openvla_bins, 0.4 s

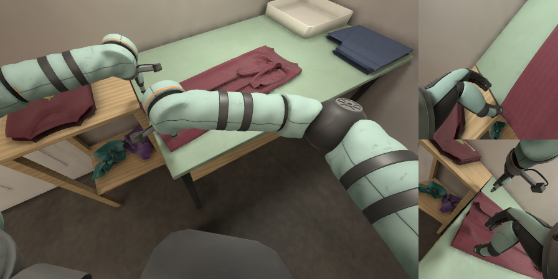R -108 -34 485, 3 53 85, -34 -79 50, 45, tips 13 10 104, 18 68 105, 3 68 105. L -234 -184 584, 1 49 87, 41 79 -45, 45, tips 13 -10 104, 18 -68 105, 4 -68 105. Base. Camera 477, -3 -53 -85

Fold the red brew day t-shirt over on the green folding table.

127 140 138 127 122 117 144 128 128 128 128 128 128 128 128 128 125 138 139 122 124 115 143 128 128 128 128 128 128 128 128 128 128 128 128
